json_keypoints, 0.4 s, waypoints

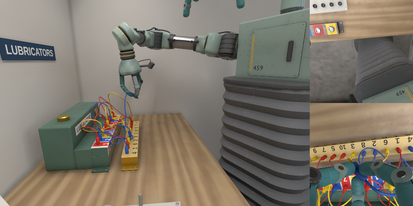R 458 -359 247, -14 -7 -99, 89 43 -15, 12, tips 0 -18 145, 11 -1 143, -13 1 144. L 382 -22 519, 0 0 -100, 0 -100 0, 142, tips 0 82 147, 71 -41 147, -71 -41 147. Base. Camera 736 344 384, -46 -86 -23, -88 48 -3
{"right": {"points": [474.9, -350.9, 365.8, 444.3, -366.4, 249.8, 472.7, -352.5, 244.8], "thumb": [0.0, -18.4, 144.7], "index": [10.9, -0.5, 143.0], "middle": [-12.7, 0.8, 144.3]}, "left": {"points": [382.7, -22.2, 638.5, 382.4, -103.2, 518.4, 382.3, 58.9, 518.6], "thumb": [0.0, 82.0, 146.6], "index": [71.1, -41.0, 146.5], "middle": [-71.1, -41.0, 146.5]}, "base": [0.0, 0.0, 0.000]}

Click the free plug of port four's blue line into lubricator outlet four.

{"right": {"points": [521.9, -402.9, 371.7, 546.8, -393.1, 254.3, 564.7, -386.6, 260.3], "thumb": [0.0, -17.9, 146.0], "index": [-7.0, -3.0, 133.1], "middle": [6.4, -2.5, 134.2]}, "left": {"points": [383.0, -21.7, 638.4, 382.8, -102.7, 518.4, 382.6, 59.4, 518.4]}, "base": [0.1, 0.3, 0.000]}
